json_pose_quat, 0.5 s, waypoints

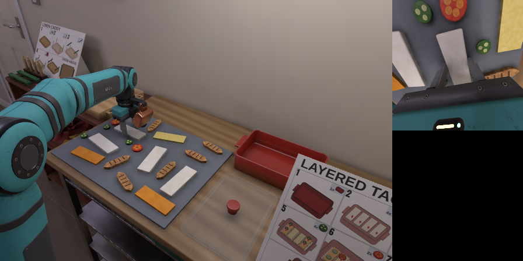R 485 481 22, 0 0 -100, 92 39 0, 47. Camera 208 -360 620, 48 67 -57, 82 -56 3
{"arm": {"position": [0.485, 0.481, 0.022], "rotation": [0.000, 0.554, 0.832, -0.002], "gripper": 0.047}}

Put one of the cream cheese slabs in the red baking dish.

{"arm": {"position": [0.498, 0.463, 0.092], "rotation": [0.001, 0.541, 0.841, -0.001], "gripper": 0.044}}
